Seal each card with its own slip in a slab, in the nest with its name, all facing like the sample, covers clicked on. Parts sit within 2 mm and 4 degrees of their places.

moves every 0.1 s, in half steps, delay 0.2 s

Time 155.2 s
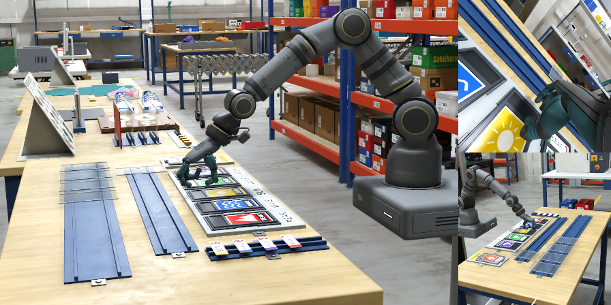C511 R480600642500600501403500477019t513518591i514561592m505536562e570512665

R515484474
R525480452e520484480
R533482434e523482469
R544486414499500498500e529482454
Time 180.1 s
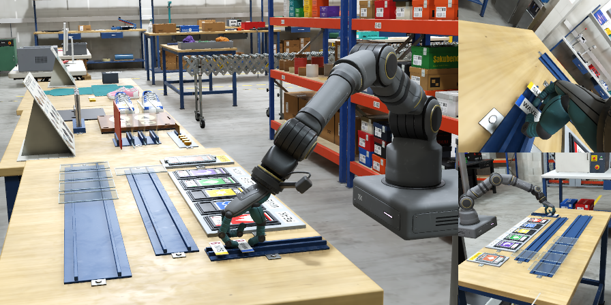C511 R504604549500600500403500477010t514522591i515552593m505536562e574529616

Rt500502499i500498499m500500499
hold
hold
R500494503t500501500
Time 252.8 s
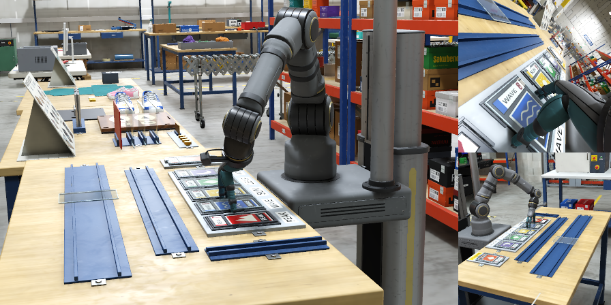C511 R498602616502600502477499597081t512492604i518589604m504588605e537510646

R498496501t501499500i500499500
R498494501
R498490501500500497500
R498486501
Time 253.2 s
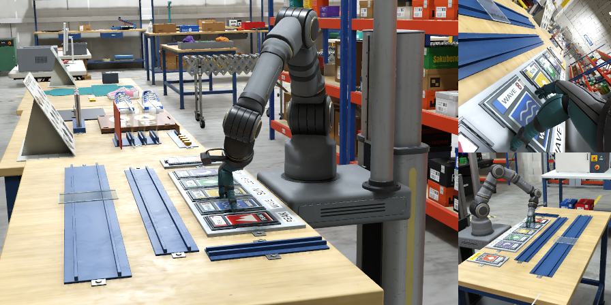C511 R498602616502600502477499597081t512489603i518589604m504589605e537510646

R498484501500498497500t500504501i500493501m500497500
R500486503500498497500t500510501i500487501m500492500
R501488504t500513501i500486501m500488500
R500494503500500497500i500493500m500488500
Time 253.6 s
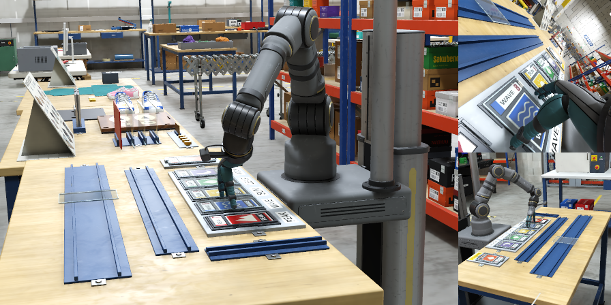C511 R498599616504600502477499597081t513491604i518585605m504588605e537509647

R500496503499500498500t500508499i500496500m500495500
Rm500495500
Rt500497500i500497501m500498500
R498500501t500501500i500499500
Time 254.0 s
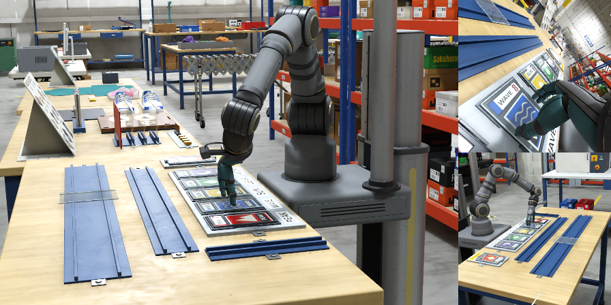C511 R498598616505600502477500597059t513504605i518574605m504576605e538509648

Rt500501500m500499500
Rm500499500
hold
R498500501
R498502501500502500500
R498504501
R498504501
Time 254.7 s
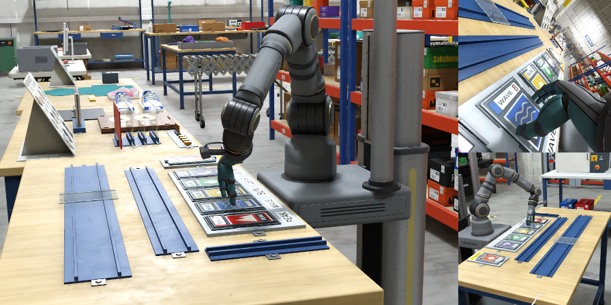C511 R498599616505600501477500597056t513505605i518573605m504574605e538509648

R498506501
R498508501
R498510501
R498514501
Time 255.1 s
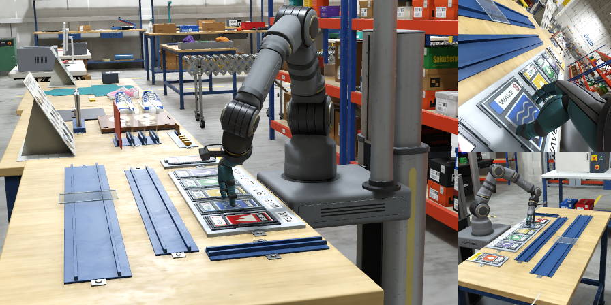C511 R498600616505600501477500597056t513505605i518573605m504574605e537509648

R498518501
R498522501
R498524501
R498526501t500501500i501500501
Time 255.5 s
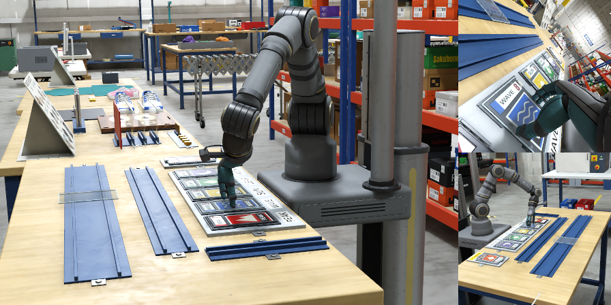C511 R498600616504600501478500597056t513505604i517573605m503573605e537510647

hold
hold
R498510501i501501501
R498496501t501500501i501504501m500502501
R494488502t501493501i501510501m500509501
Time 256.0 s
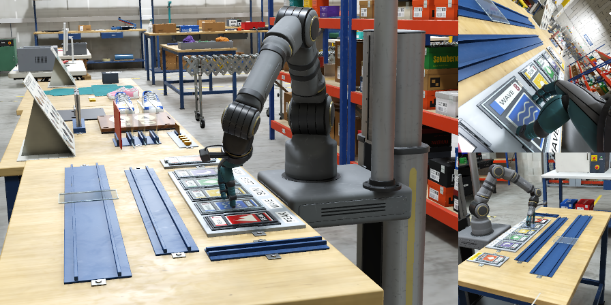C511 R498600616504600502478499597056t512504604i517572605m503573605e537510647

R487484506t501486499i501518498m500513500
R468480512t500486498m500514499
R449482518i500507498m500509499
R423482524498500501500
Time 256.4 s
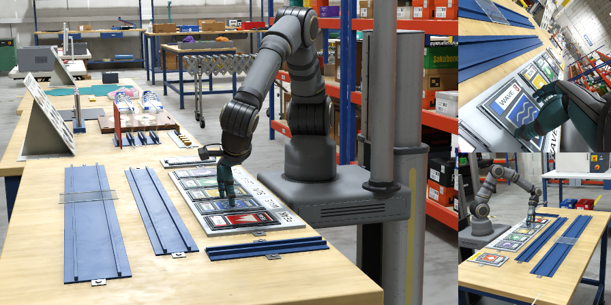C511 R497599617505600502478499597071t513499605i518583606m503581606e537509648

R403486531500500503500
R385488536
R377492538500500503500
R372494539498500504500
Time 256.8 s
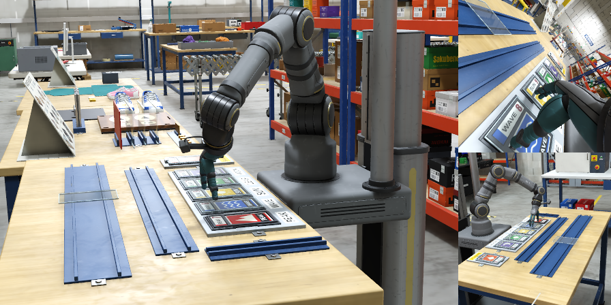C511 R486596620504600501478500597081t513490603i518590604m503589605e534510648

R372496539
R374498541500498506500
R372500539
R372502539500500506500
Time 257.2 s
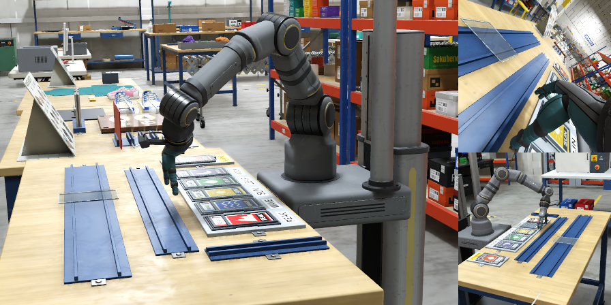C511 R464594626503600501478500598081t513489603i518590604m503590605e526514646

R372504539
R375506539498500504500
R378510539
R391512533500498506500
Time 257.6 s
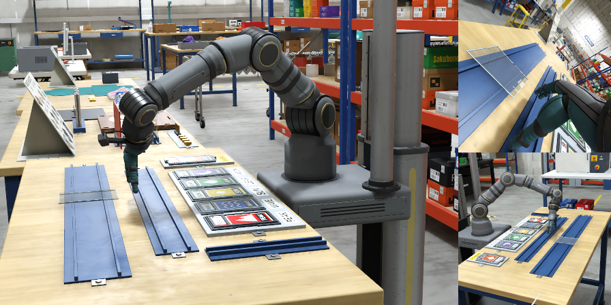C511 R441595633501600501478499597081t513489603i518590604m503590605e514523645

R407514527
R435516519
R456518514
R478514508
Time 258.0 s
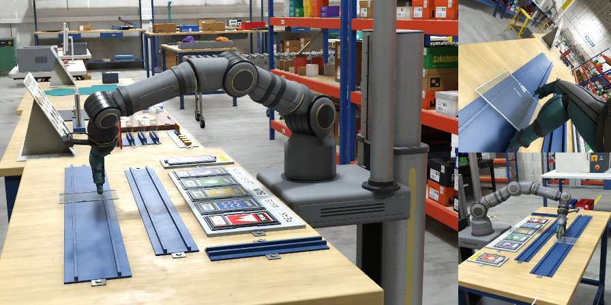C511 R422597639499600501477499597081t513489603i518590604m503590605e501537646

R490506504
hold
hold
hold
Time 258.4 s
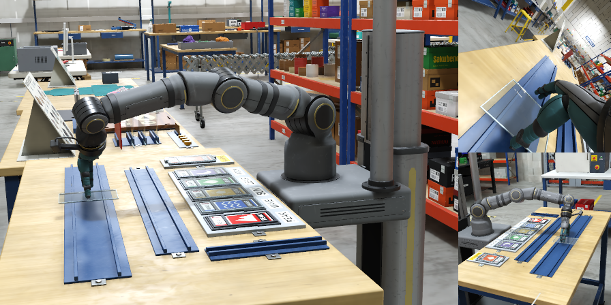C511 R416599641498600501477499597081t513489603i518590604m503590605e496544648

hold
hold
hold
R502500499
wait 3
R500498503
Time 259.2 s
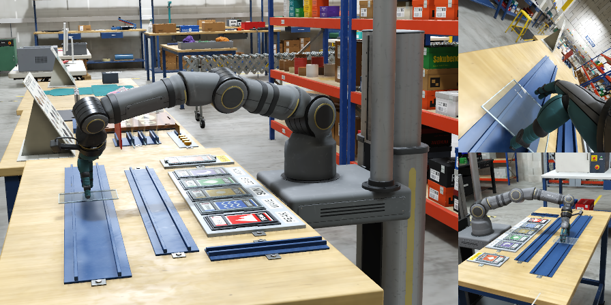C511 R416599640498600501477499597081t513489603i518590604m503590605e497544648

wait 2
R498510501
R498520501
R500524500
R501518502
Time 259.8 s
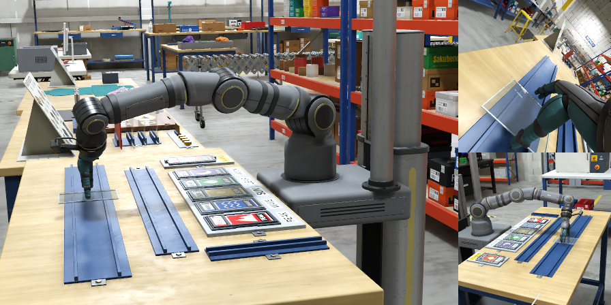C511 R416600640498600501477499597081t513489603i518590604m503590605e497544648

R501510502
hold
hold
Rt500508501i499493501m500497500
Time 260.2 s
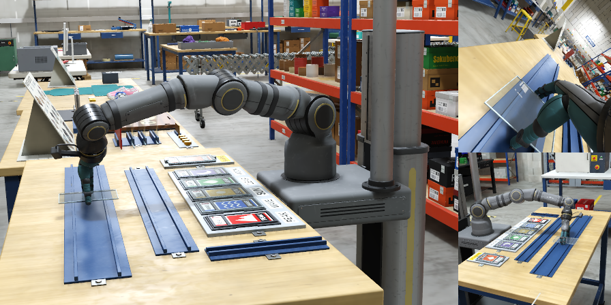C511 R416603640498600501477499597081t513489603i518590604m503590605e496545647

Rt500510501i499490501m500495500
Rt500509501m500495500
Rt500502501i500498501m500495500
Rt500506501i500494501m500499500
Rt500509502i500493502
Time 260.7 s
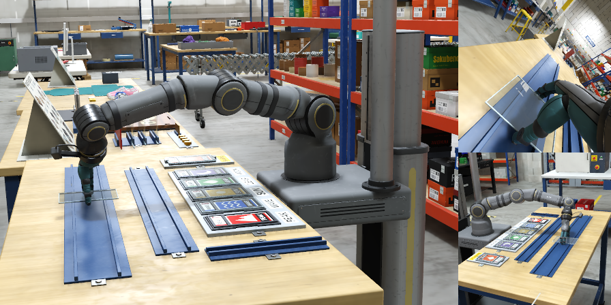C511 R416603640498600501477499597078t513495604i518585604m503586605e496545647

hold
Rt500509501
hold
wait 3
R498494501t500507501m500497500
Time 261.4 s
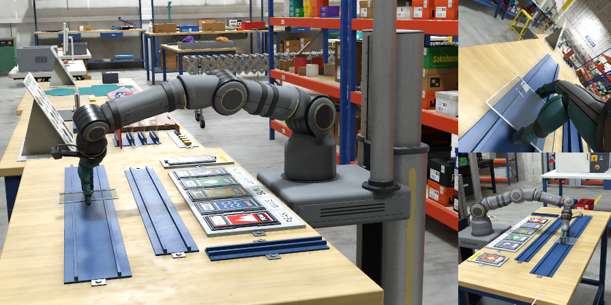C511 R416603640498600501477499597078t513495604i518586604m503586605e496545647

R503486500
R513476494
R529468485
R553468470
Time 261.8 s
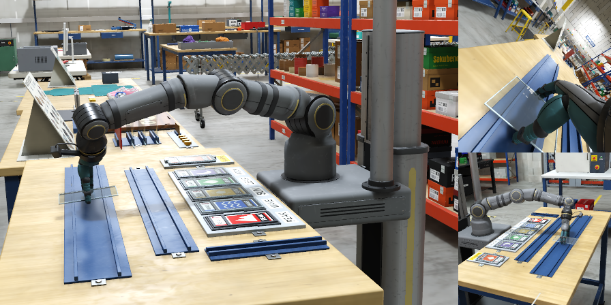C511 R416602640498600501477499597078t513495604i518586604m503586605e496545648

R575472459
R595478447500502500500
R606482442
R609486440
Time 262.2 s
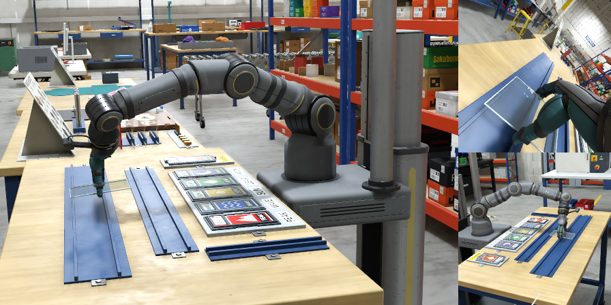C511 R426597635498600501477499597078t513495604i518586604m503586605e503536645

R611488438
R611492438
R609494437
R609496437
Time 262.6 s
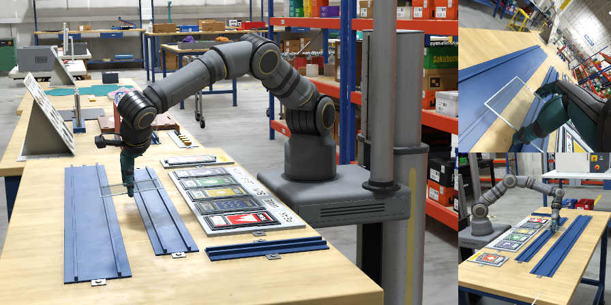C511 R445594624497600501478499597078t513495604i518586604m503586605e515525642

R609496437
R611498438
R611500438
R611502438
